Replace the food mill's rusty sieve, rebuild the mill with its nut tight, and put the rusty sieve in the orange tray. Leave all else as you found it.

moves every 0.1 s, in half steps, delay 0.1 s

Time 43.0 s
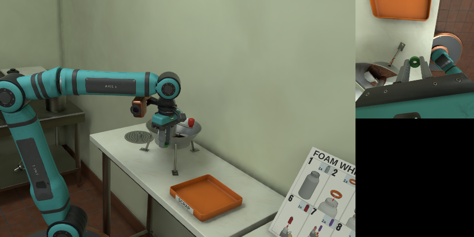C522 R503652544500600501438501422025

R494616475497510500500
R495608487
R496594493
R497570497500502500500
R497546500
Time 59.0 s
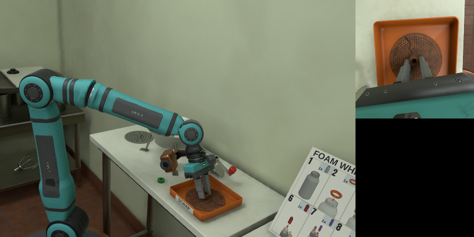C522 R543678515529592474433500426025

hold
hold
R498486501
R498466501
R497434503
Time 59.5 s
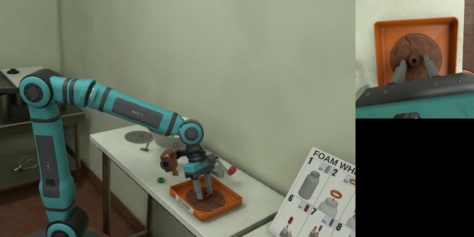C522 R543676515529592474433500426045

R492406509
R483390524
R471388547
R456400568
R447414584
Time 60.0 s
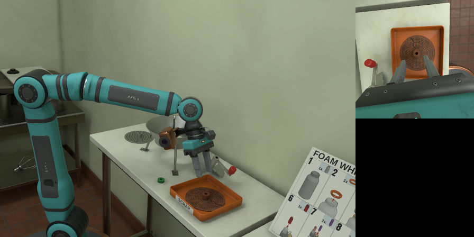C522 R539654522529592474433500426045

R442430594
R438440602
R438450606
R434458608
R433468609
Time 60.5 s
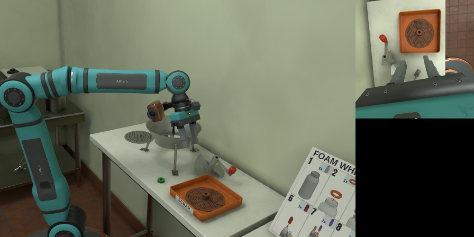C522 R526641543529592473433500426045

R431474611
R432480613
R430484614
R430490614
R430496614
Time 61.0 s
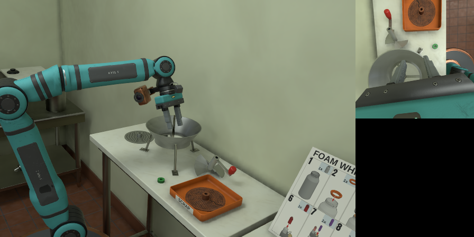C522 R509635571529592473433500426045

R430502614
R430506614
R430512614
R433516615
R432524613
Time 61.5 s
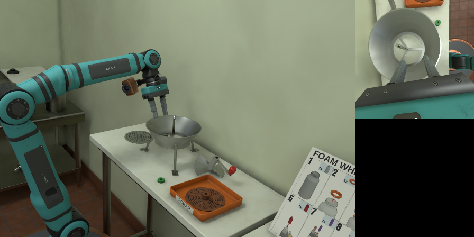C522 R496636594529592473433500426045

R432530613
R433540609
R435550608
R439562602
R443574595
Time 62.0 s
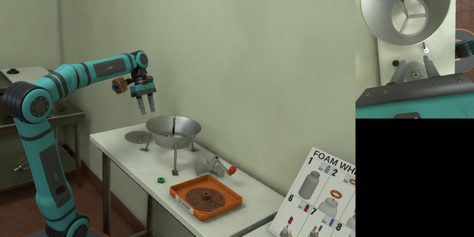C522 R481644619529592473433500426045

R451590581
R460604564
R472604543
R484586522
R492558509
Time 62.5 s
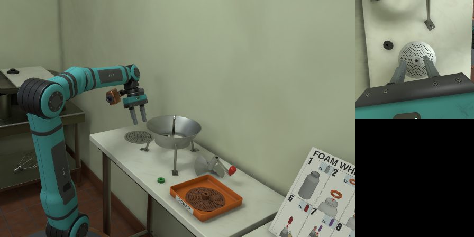C522 R472665635529592473433500426045

R496528501502498499500
hold
hold
hold
hold
hold
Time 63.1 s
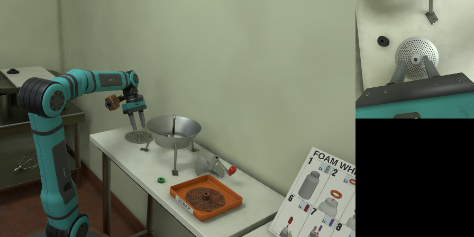C522 R471671636530592474433500425045

R499498498
hold
R501498496
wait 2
R498498499
hold
R498500499
R498514499
R496532499501500502500
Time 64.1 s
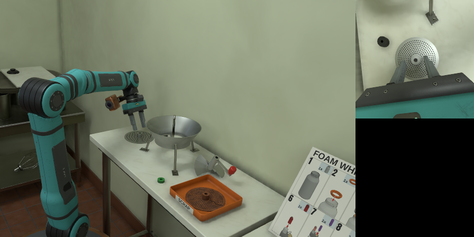C522 R471671635530592474433500425045

R496542499
R498542499
R499526498
hold
R497500499500500500500
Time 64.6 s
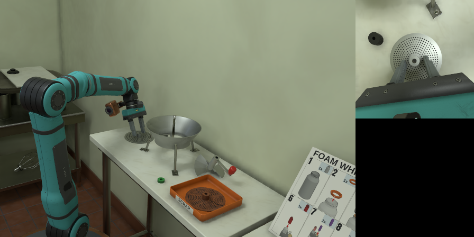C522 R471680635529592474433500425045

R498498499500500500468
hold
hold
hold
R499494498
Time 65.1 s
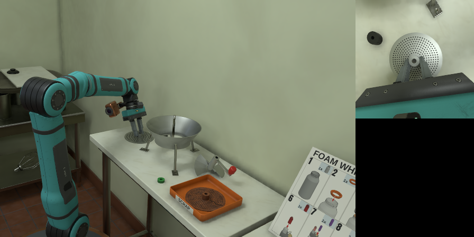C522 R471680635529592474433500425025

R499478498
R499454498
R499420496
R502394493
R507376489
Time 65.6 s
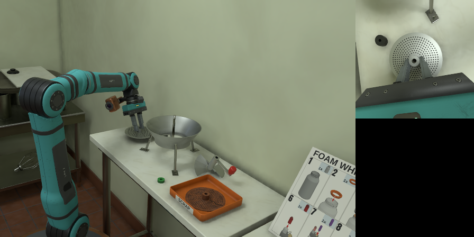C522 R471668635529592474434500425025

R514372483
R521376473
R528380462
R541390450
R550400439
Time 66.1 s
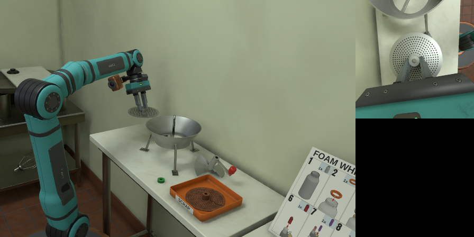C522 R476643630528592474434500425025

R560414428
R567426419
R574442413
R577454408
R580466405
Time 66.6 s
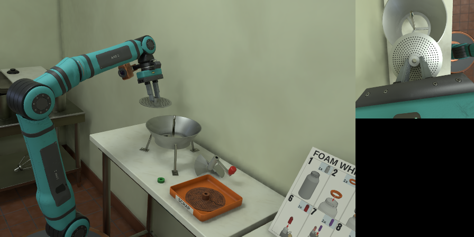C522 R491625613528593475434500425025

R580478403
R579496408
R571510416
R551526439
R527534465
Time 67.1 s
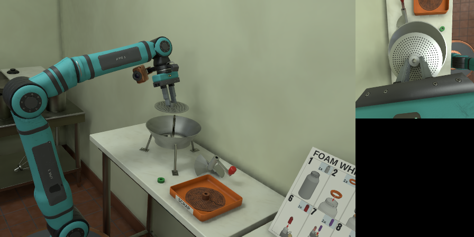C522 R509623593528593475434500425025

R509528487
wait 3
R498498499
hold
R498498499
hold
hold
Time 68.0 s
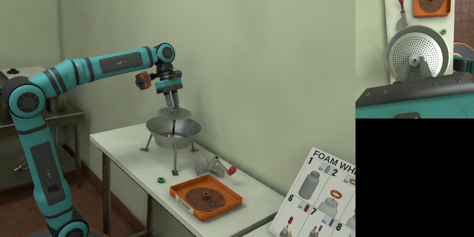C522 R511628590529592474433500425025

R498500499
R496504501499500498500
R496508501
R496510501
R497510499
R499510498
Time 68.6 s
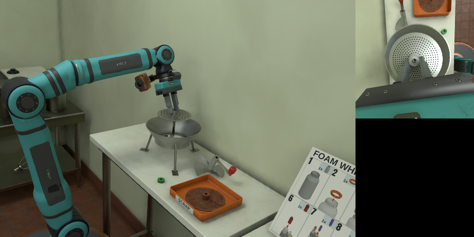C522 R511631590529592474433500425025

R499508498
R497508499
R498508499
R497510499
R498508501
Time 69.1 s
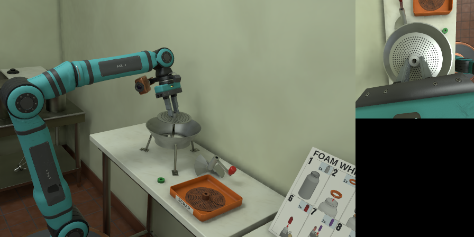C522 R511633590529592474433500425025

hold
hold
hold
R497518499
R497540499
R499566498
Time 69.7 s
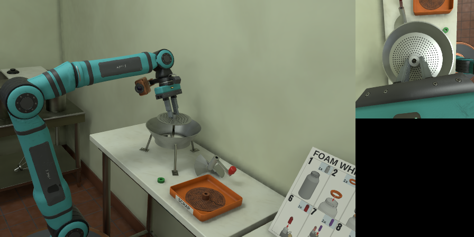C522 R511636590529592474433500425025

R499576498
R497584499
R497582499
R497564499
R497542499
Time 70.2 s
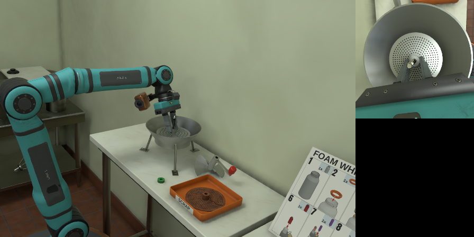C522 R511653590530592474433500425025

R496520499
hold
R498498501
hold
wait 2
R497498499502500499519
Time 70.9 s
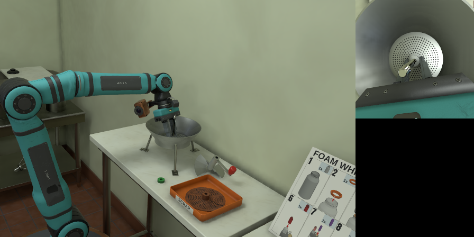C522 R511659590529592474433500425025

hold
hold
hold
R499496498
R499478498
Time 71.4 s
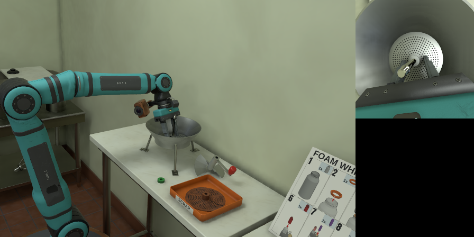C522 R511659590529592474433501425044

R499456498
R498422501
R498398501
R498384501
R499386498
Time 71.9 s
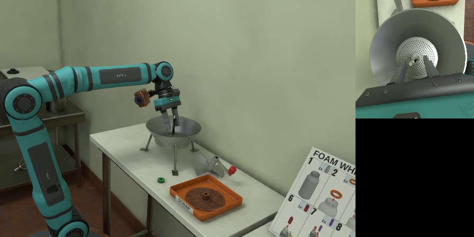C522 R511644590529592475434501425044

R504406493
R513434486501500502500
R537468471506500507500
R560494454514500513500
R572512444522500519500
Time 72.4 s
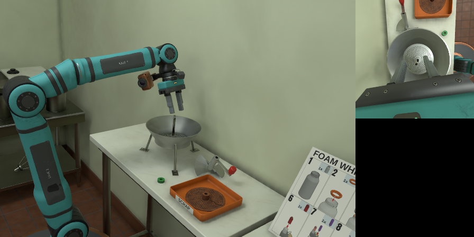C522 R515628587527594477434501425044

R572522444528500525500
R568528447530500528500
R566532448530500528500
R564534448531500527500
R563536448531500528500
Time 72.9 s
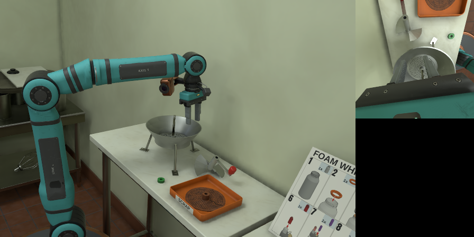C522 R531634575507600499433504426044

R562538451531500528500
R562540452531500528500
R561542452530500527500
R560544453530502527500
R562552453527502525500
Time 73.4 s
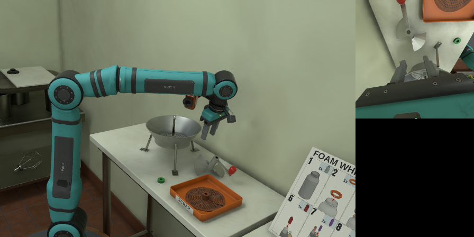C522 R547645562482595527432508427044

R559558454521502521500
R542556466514500513500
R521544483
R506524495
hold
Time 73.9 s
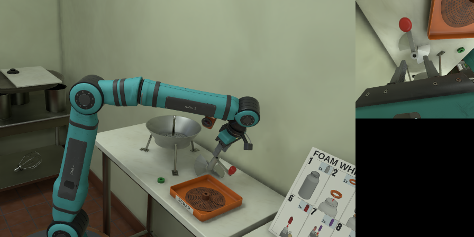C522 R556656555473589537431508428044

hold
R498498501
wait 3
R497496503
hold
R497496503
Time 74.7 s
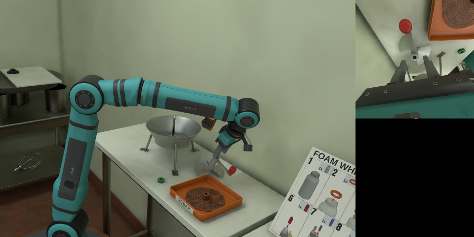C522 R557656556473589536431508428044

hold
hold
R493516508
R487536515502500501500
R484548520
R482544520
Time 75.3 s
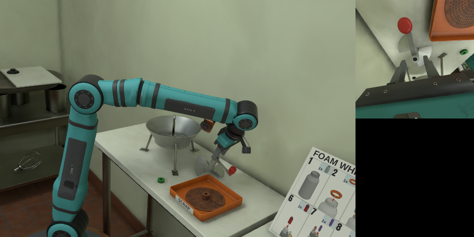C522 R555660557473589537431508428044

R488528513
hold
hold
R498498501500500500469
hold
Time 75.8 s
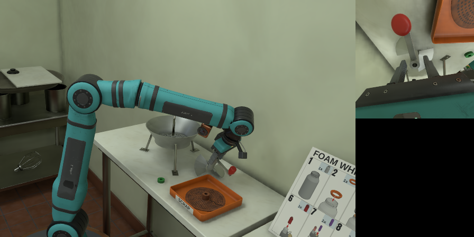C522 R554666559473589537431509428044

hold
hold
R498494501
R498478501
R498456501498500499500
R498424499495498496500
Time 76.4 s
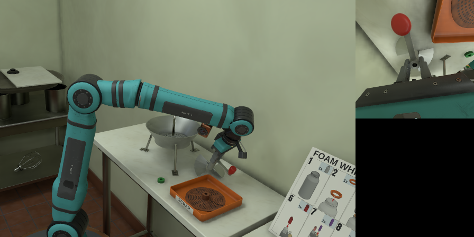C522 R554665559472589537431508428023

R496398499492496493500
R494382500487492488500
R491376503482490484500
R485376508478488481500
R480378513479488480500
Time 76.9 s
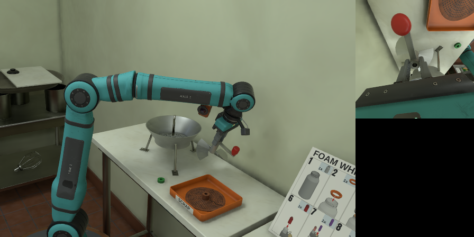C522 R553643559477593529434507425023

R469382519478488480500
R460388527478488479500
R446400537479488479500
R434412547482488479500
R422430557483490483500
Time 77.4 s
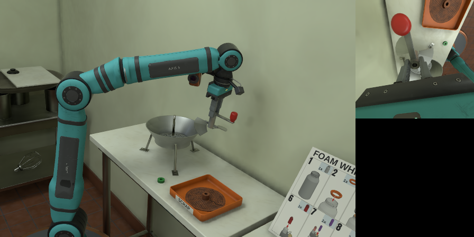C522 R546618564490599510443502418023

R411446562487492486500
R407466568493496492500
R401478571
R401496572500500500500
R405512570
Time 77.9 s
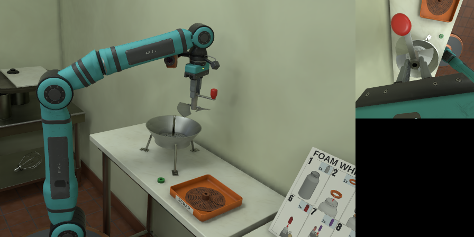C522 R525606580500600500447500415023

R424532555
R446546538
R472552519
R488544508
R496526500
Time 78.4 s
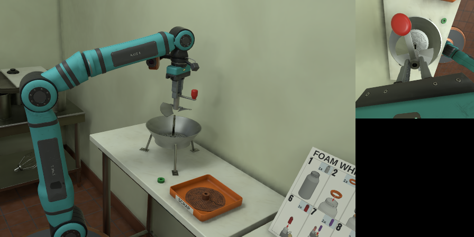C522 R511614590500600500447500415023

R499510498
hold
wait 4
R498496497
hold
hold
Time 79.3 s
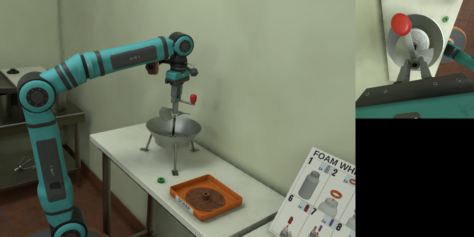C522 R511618590500600500447500415023

hold
R497498499
R497502499
R497506499
R497508499
R497508499
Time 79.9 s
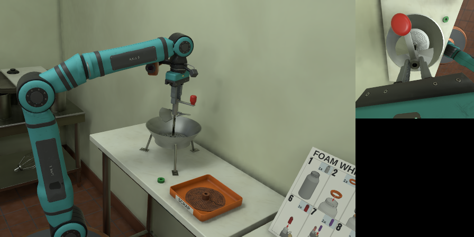C522 R511619590500600500447500415023

R497508499
R497508499
R497508499
R497508499
R499508498
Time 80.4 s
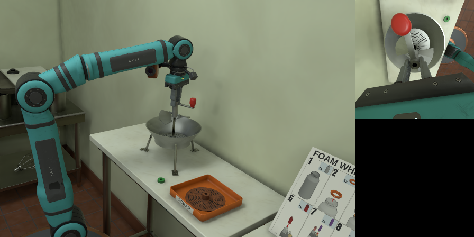C522 R511622590500600500447500415023

R499506498
R499504498
R497500499
hold
hold
hold
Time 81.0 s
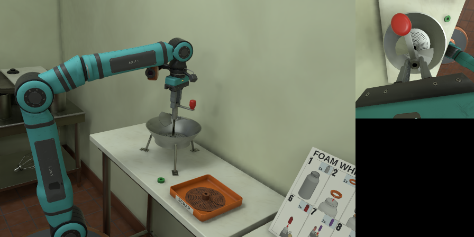C522 R511624590500600500447500415023

R497512499
R497528499
R499550498
R499562498
R499568498
R497564499
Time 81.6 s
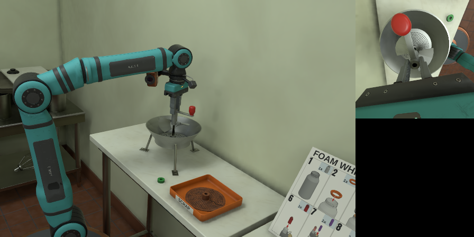C522 R511634590500600500447500415023

R497548499
R497530499
R497512499
hold
hold
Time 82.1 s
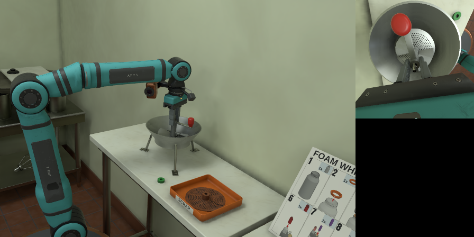C522 R511643590500600500447500415023

hold
R499498498503500501521
hold
R499498498500500500500
hold
hold
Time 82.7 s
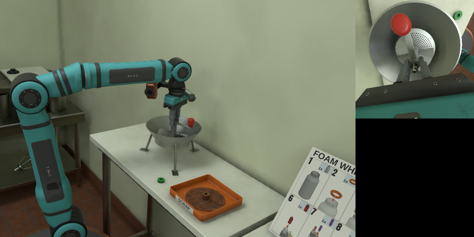C522 R511643590499600501447500415029

hold
R497486499
R497468499
R497444499
R497426499
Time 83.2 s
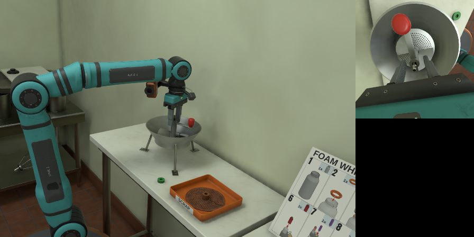C522 R511641590499600501447500415044

R497424486
R492436461
R486462427500504500500
R480486399500506500500
R477510385500508500500
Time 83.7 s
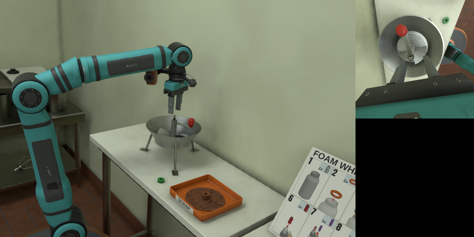C522 R510627584499600501447500415044

R477530382499508498500
R480548387499510498500
R479564394497510499500
R482578403497510499500
R483592415497510499500
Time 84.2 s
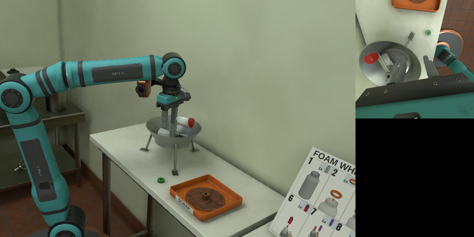C522 R506634558500600502441501419044

R485602428497510499500
R488610442498510501500
R491616454498508501500
R493618468497508500500
R494606479
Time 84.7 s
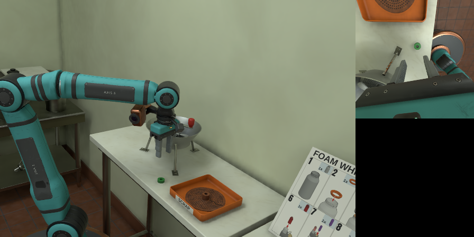C522 R503657542499600501435501424044

R495582491
R497552497
hold
hold
R497498500
